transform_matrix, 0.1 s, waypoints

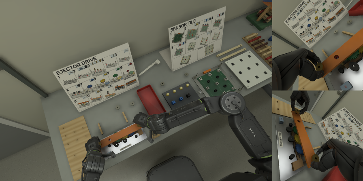R 502 142 85, 0 0 -100, 80 60 0, 12, tips 13 22 105, 13 55 105, 6 37 55, -8 34 49, -18 33 45. L 493 379 84, 0 0 -100, -100 -3 0, 19, tips 13 -24 104, 20 -57 105, 6 -55 105, -8 -33 50, -18 -33 45. Base. Camera 343 233 940, 37 -17 -91, -42 -91 0
right matrix: -0.601 0.800 0.000 0.502 0.800 0.601 0.000 0.142 0.000 0.000 -1.000 0.085; gripper: 0.012; thumb: 0.013 0.022 0.105; index: 0.013 0.055 0.105; middle: 0.006 0.037 0.055; ring: -0.008 0.034 0.049; little: -0.018 0.033 0.045
left matrix: 0.029 -1.000 -0.002 0.493 -1.000 -0.029 -0.004 0.379 0.004 0.003 -1.000 0.084; gripper: 0.019; thumb: 0.013 -0.024 0.104; index: 0.020 -0.057 0.105; middle: 0.006 -0.055 0.105; ring: -0.008 -0.033 0.050; little: -0.018 -0.033 0.045
base: 0.000 0.000 0.000

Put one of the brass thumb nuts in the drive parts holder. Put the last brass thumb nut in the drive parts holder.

right matrix: -0.594 0.804 0.003 0.502 0.804 0.594 -0.006 0.143 -0.007 -0.001 -1.000 0.091; gripper: 0.000; thumb: 0.015 0.041 0.099; index: 0.015 0.040 0.100; middle: 0.006 0.038 0.052; ring: -0.009 0.035 0.048; little: -0.017 0.033 0.044
left matrix: 0.024 -1.000 0.002 0.493 -1.000 -0.024 -0.001 0.379 0.001 -0.002 -1.000 0.091; gripper: 0.005; thumb: 0.015 -0.040 0.099; index: 0.019 -0.049 0.103; middle: 0.005 -0.048 0.102; ring: -0.008 -0.034 0.048; little: -0.018 -0.034 0.043
